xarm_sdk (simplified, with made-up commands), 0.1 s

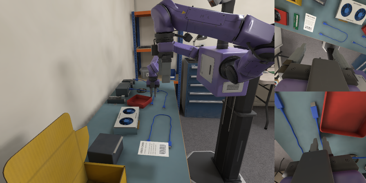R 457 -130 35, 0 0 -100, 98 -19 0, 19. L 448 394 341, 0 0 -100, 0 -100 0, 94. Base. Camera 525 965 507, 5 -93 -37, -100 -3 -6
right.set_servo_cartesian([457.5, -129.6, 35.2, -180.0, 0.1, 79.0])
right.set_gripper_position(170)
left.set_servo_cartesian([447.7, 393.9, 341.3, 180.0, 0.0, 0.0])
left.set_gripper_position(850)
base.move(0.0, 0.0, 0.0)

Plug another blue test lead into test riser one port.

right.set_servo_cartesian([457.5, -130.6, 17.1, -180.0, -0.2, 78.6])
left.set_servo_cartesian([447.6, 393.7, 341.3, 180.0, 0.0, 0.0])
